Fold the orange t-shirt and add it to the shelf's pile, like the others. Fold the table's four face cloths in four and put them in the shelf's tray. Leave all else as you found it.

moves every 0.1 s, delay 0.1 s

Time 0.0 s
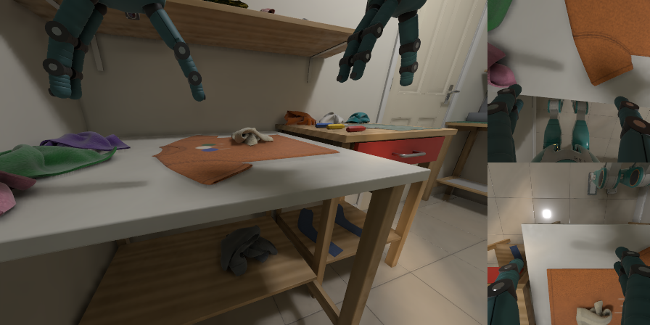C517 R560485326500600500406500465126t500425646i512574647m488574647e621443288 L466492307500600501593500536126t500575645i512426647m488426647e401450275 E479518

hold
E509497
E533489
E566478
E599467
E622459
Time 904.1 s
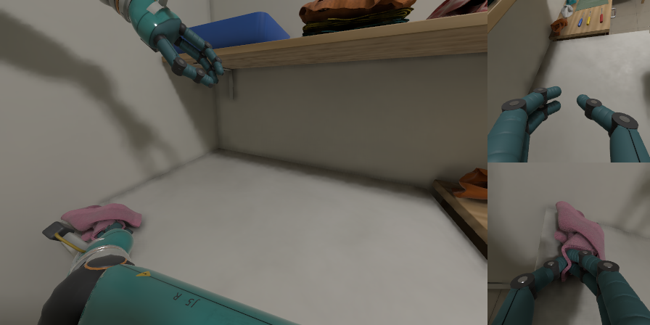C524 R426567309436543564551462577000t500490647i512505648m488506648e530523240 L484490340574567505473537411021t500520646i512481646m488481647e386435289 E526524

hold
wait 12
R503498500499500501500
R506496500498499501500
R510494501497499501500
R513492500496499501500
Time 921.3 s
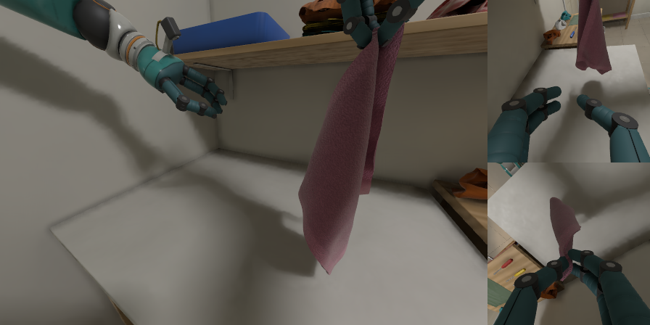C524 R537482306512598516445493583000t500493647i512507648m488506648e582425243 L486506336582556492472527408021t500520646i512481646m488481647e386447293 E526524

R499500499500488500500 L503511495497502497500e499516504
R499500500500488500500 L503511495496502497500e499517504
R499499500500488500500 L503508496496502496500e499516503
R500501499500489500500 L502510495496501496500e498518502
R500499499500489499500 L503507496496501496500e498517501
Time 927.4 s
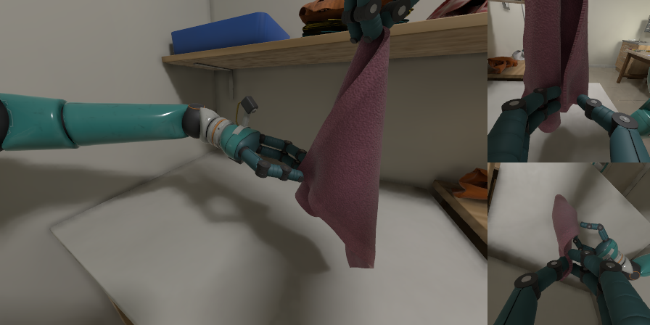C524 R534481305491598518401493485000t500494647i512507647m488506648e592433241 L523527310582524448446500416021t500520646i512481646m488481647e412506302 E526524

hold
L500500500
hold
hold
hold
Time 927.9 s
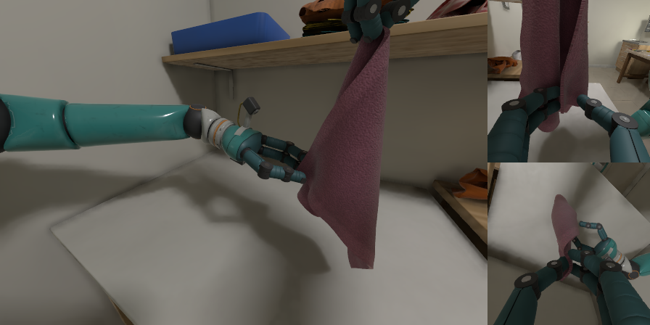C524 R534481305491598518401493485000t500494647i512507647m488506648e592433241 L523527310582524448446500416021t500520646i512481646m488481647e412506302 E526524

hold
hold
hold
hold
hold
hold
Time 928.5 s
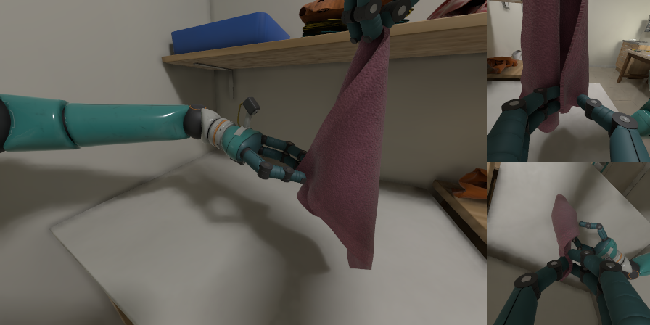C524 R534481305491598518401493485000t500494647i512507647m488506648e592433241 L523527310582524448446500416021t500520646i512481646m488481647e412506302 E526524

Lt500498500i500501500m500502500
Lt500494500i500505500m500505500
hold
Lt500494500i500505500m500505500
Lt500494500i500505500m500505500
Lt500495500i500505500m500505500
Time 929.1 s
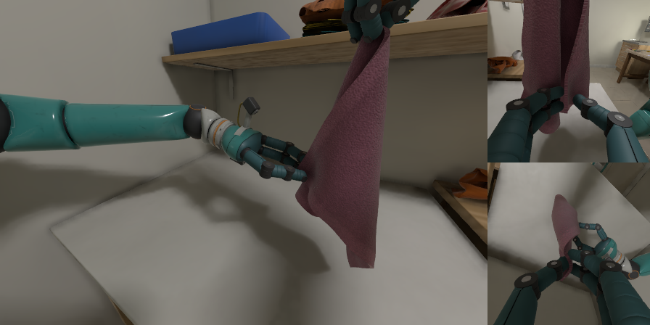C524 R534481305491598518401493485000t500494647i512507647m488506648e592433241 L523527310582524448446500416009t500513646i512487646m488487647e412506302 E526524

Lt500495500i500505500m500505500
Lt500494500i500505500m500505500
Li500505500m500505500
Lt500494500i500505500m500506500
Lt500493499i500506499m500507499
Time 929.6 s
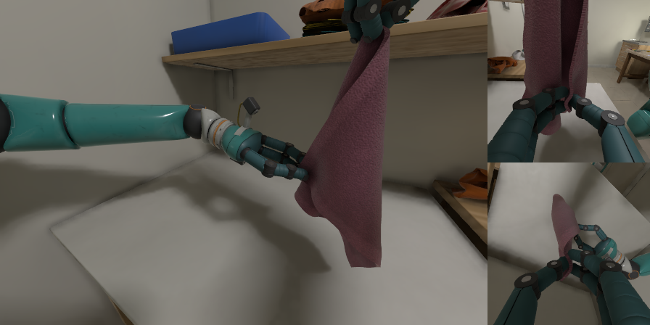C524 R534481305491598518401493485000t500494647i512507647m488506648e592433241 L523527310582524448446500416000t500508647i512492647m488492648e412506302 E526524

Lt500497499i500507499m500508499
Li500508499m500505498
Lt500492496i500505497m500506497
Lt500487495i500507496m500508496
Lt500483493i500510495m500511495
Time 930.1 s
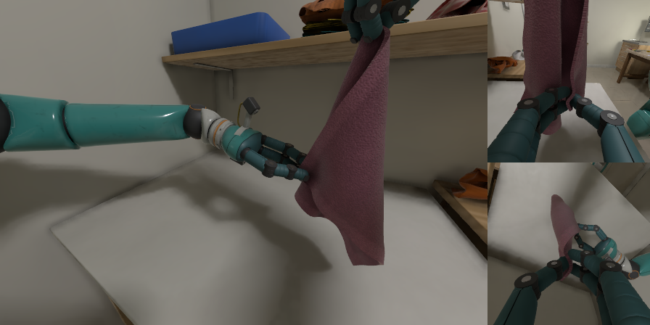C524 R534481305491598518401493485000t500494647i512507647m488506648e592433241 L523527310582524448446500416000t500508647i512493648m488493648e412506302 E526524

hold
hold
Li500511495
hold
hold
hold
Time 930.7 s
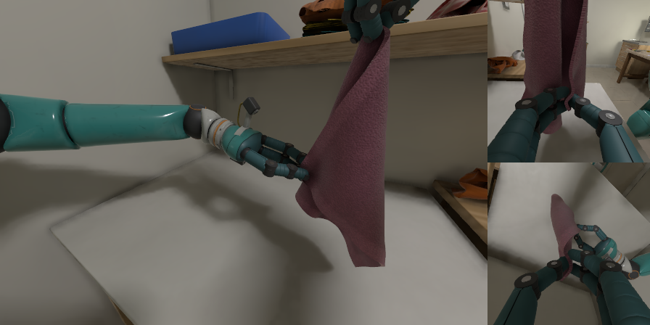C524 R534481305491598518401493485000t500494647i512507647m488506648e592433241 L523527310582524448446500416000t500507647i512493648m488493648e412506302 E526524

hold
hold
hold
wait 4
R500501499500502500500 L498500501500500501500
R499501499499504501500 L496500501501500502500
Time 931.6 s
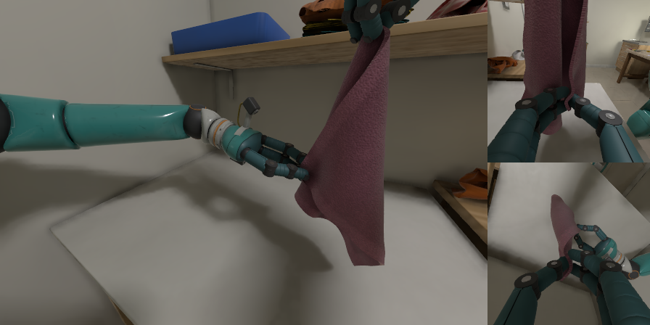C524 R534481305491598518401493486000t500494647i512507647m488506648e592433241 L523527310582524448446500416000t500507647i512493648m488493648e412506302 E526524

R499502499499507501500 L495499501502500503500
R499502498499509502500 L493499502502500504500
R500503497499510502500 L492499502503500504500
R500503497498511502500 L492499502503499504500
R499503497498511502500 L492498502503499504500
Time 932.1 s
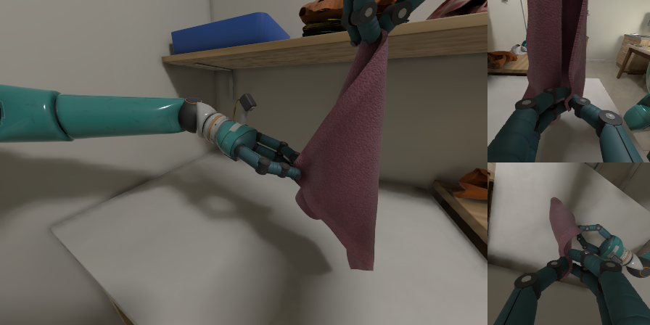C524 R534483304491598518400491501000t500493647i512507647m488506648e592433241 L520527311580532450447500415000t500507647i512493648m488493648e408502302 E526524

R499503497498511502500 L491498502503500505500
R499504497498512502500 L491498501503500505500
R499504497499512502500 L492498501502499505500
R499503497499511502500e500496498 L492498501502499504500
R500503497498511502500 L491498502503500504500
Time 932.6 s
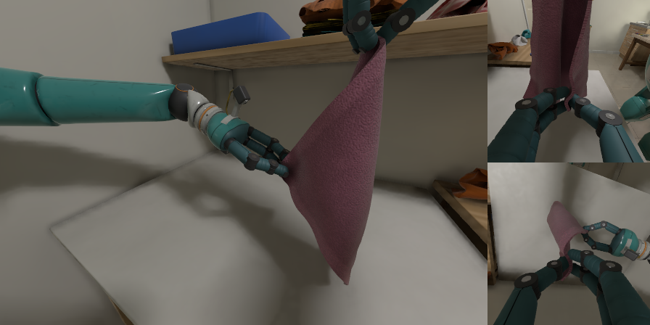C524 R534485303491598517404488523000t500493647i512507647m488506648e592433240 L515526312578541453448500414000t500507647i512493648m488493648e404496303 E526524

R499504497498511502500 L491498502503500505500
R499504498499511502500 L492498501503500505500
R500504498499511502500 L492498501503499504500
R499504497498512502500 L492497501503499504500
R498504497498512502500 L492497501503500505500
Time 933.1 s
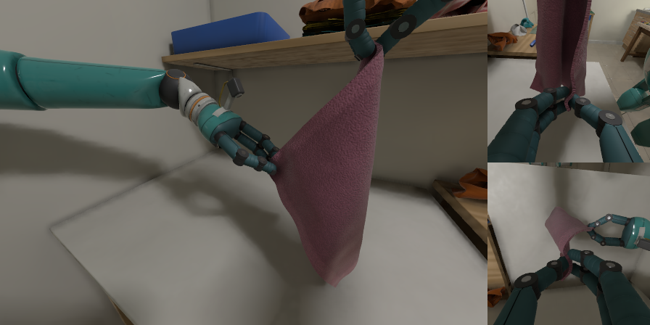C524 R533487301491598515411485544000t500493647i512507647m488506648e593433240 L510525313575550456449500414000t500506647i512493648m488493648e401490303 E526524

R498504497499511502500 L492497501502500505500
R499504497499511502500 L492497501502499505500e495486501
R500504497498511502500 L492497501503499504500e494486501
R499504497498511502500e499496499 L493497500503500504500
R499505498498511501500 L492498500503500505500
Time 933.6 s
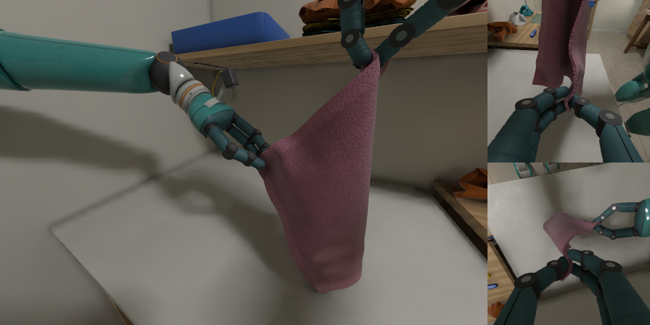C524 R533489299491599514424484563000t500493647i512507647m488506648e593432239 L506523314570559460450500413000t500506647i512493648m488493648e398484304 E526524

R498503498499511501500 L492495501503499505500
R498505497498511502500 L492497500503499504500
R499505497498512502500 L493497500503500504500
R499505497499512502500 L493497501503500505500
R499504497499511502500 L493497501502499505500
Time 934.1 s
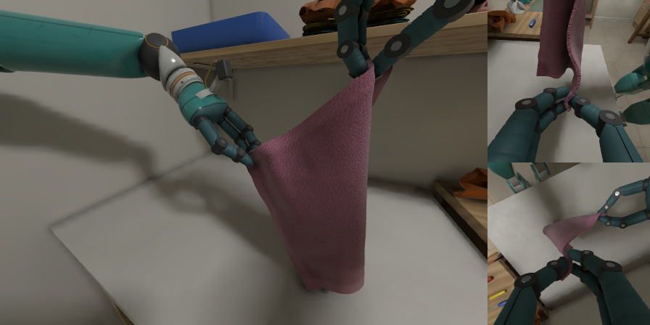C524 R532491298492599513440485578000t500493647i512506647m488506648e593431239 L502522314565567464451501413000t500506647i512493648m488493648e396478303 E526524

R499504497499511503500 L492497500503499505500
R499505497499511503500 L493496499504500505500
R499505497499511502500 L493496500504500505500
R499505497499511502500 L493496500504499505500
R498505497499511503500 L493496500504499505500
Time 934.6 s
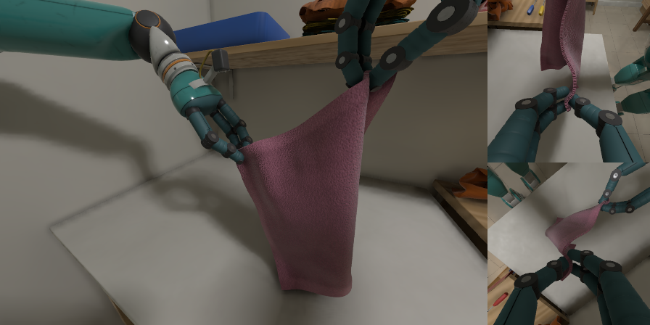C524 R531494296490599513458484589000t500493647i512506647m488506648e594432239 L497520314559575469452502412000t500506647i512493648m488493648e394472303 E526524

R498505497499511503500 L493496499504499506500
R499505497500511502500e500497497 L493495499504500506500
R499505498500512502500e500496497 L493495499504500505500
R498505497499512503500 L493495500504499505500
R498507497499511503500 L493496499504499506500
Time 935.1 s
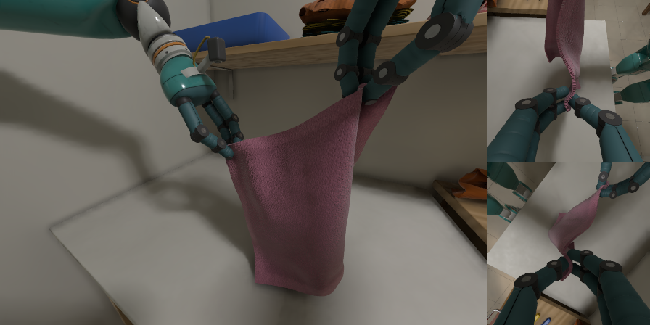C524 R531500294489598514480483597000t500493647i512506647m488506648e595434237 L494521313551582476452504412000t500506647i512493648m488493648e394470302 E526524

R499505497499511502500 L493493499504499506500
R499505497499511502500 L493494499504499505500
R498506497499511503500 L493495498504500505500
R498506497500511503500 L493494499504500506500
R499506497500511502500 L493494499504499506500
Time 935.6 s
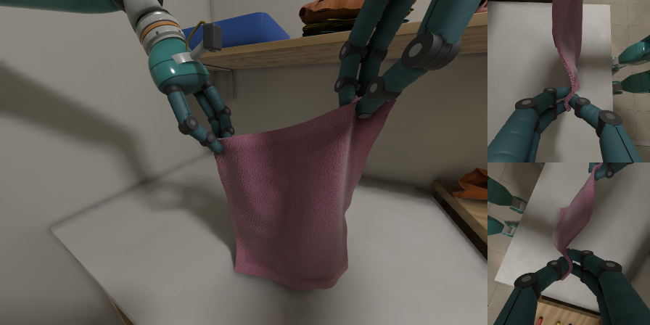C524 R529500293487598515502485599000t500493647i512506647m488506648e595432237 L489515313543589484453506412000t500506647i512493648m488493648e393463301 E526524

R499506497499511502500 L494494498504499505500
R498506497499511503500 L494494498504500505500
R498506497499511503500e500497499 L493493499504500506500
R499506497499511502500 L493493498504499506500
R498506497499512502500 L494493498504499505500
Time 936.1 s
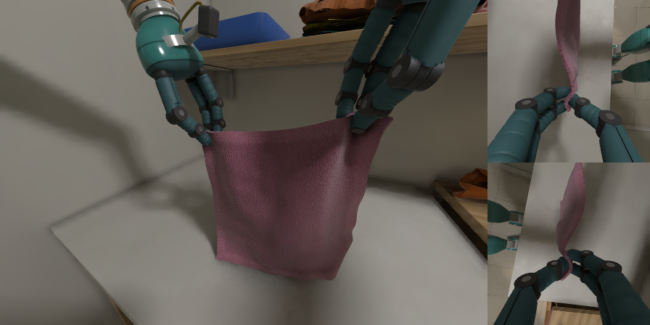C524 R529504291486598516523487596000t500493647i512506647m488506648e595431237 L485512313533594491454508412000t500506647i512493648m488493648e393459301 E526524

R498505497500512503500 L494493498504499505500
R498506497500510503500 L494494498504500505500
R499506497499509502500 L495494498504500505500
R499505498499508502500 L496495499503499504500
R498503499500506501500 L497497499
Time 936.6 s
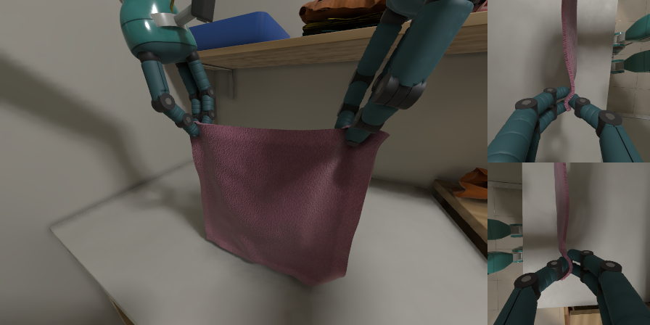C524 R528507290486597518542490590000t500493647i512506647m488506648e596431236 L482508312525597499454511412000t500506647i512493648m488493648e394456302 E526524

L498499499500500501500
hold
hold
hold
hold
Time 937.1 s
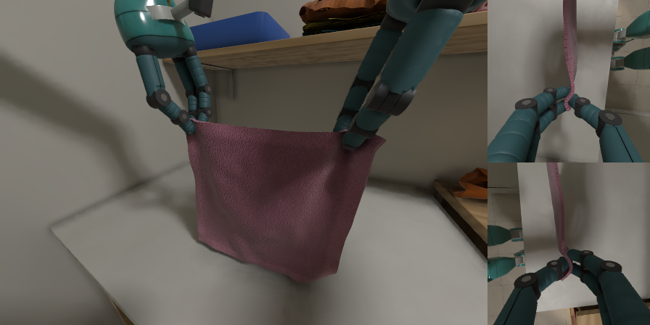C524 R527507289486597519546490588000t500493647i512506647m488506648e595431237 L481507312523597500454511412000t500506647i512493648m488493648e394456302 E526524

hold
hold
hold
hold
hold
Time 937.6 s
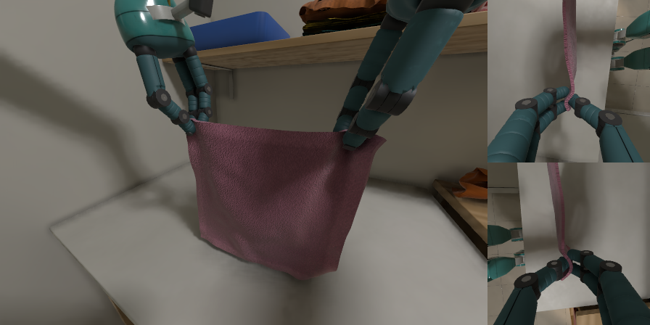C524 R527507289486597519546490588000t500493647i512506647m488506648e595431237 L481507312523597500454511412000t500506647i512493648m488493648e394456302 E526524

hold
hold
hold
hold
hold
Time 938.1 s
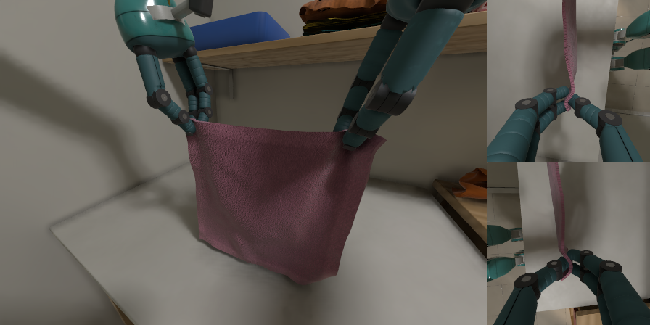C524 R527507289486597519546490588000t500493647i512506647m488506648e595431237 L481507312523597500454511412000t500506647i512493648m488493648e394456302 E526524

hold
hold
hold
hold
hold
